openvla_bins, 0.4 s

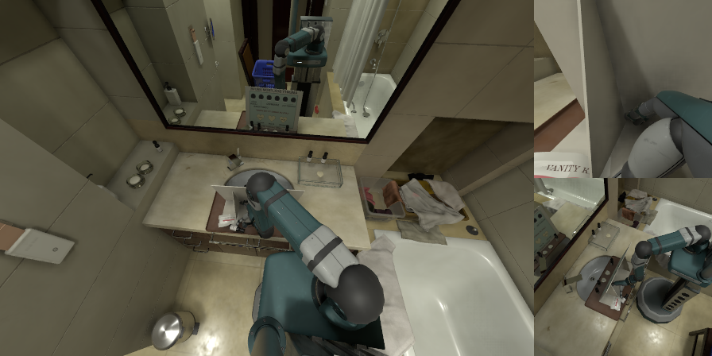R -155 198 1015, -75 26 61, 12 -85 51, 96, tips 15 -18 120, 21 109 123, 4 113 122. Base. Head 8 55. Camera 1754, 0 -57 -82

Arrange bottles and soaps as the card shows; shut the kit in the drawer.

128 128 128 128 128 128 255 128 127 126 128 128 128 128 128 128 128 128 128 128 128
